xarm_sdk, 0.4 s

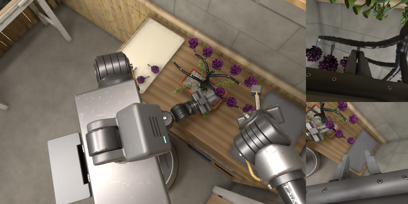R 479 7 1293, 47 28 -84, 88 -6 48, 36. L 492 179 971, 98 19 2, -19 98 9, 6. Base. Camera 136 -67 1983, 4 28 -96, 96 -27 -4
right.set_servo_cartesian([479.1, 6.7, 1293.1, 150.3, -15.8, 95.0])
right.set_gripper_position(278)
left.set_servo_cartesian([492.2, 179.5, 970.8, 75.3, 84.6, 86.1])
left.set_gripper_position(49)
base.move(0.0, 0.0, 0.0)

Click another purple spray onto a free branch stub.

right.set_servo_cartesian([479.2, 7.3, 1292.9, 150.3, -15.8, 95.0])
left.set_servo_cartesian([494.2, 182.0, 957.6, 79.0, 84.6, 89.8])
left.set_gripper_position(2)
base.move(-0.1, 0.0, 0.0)
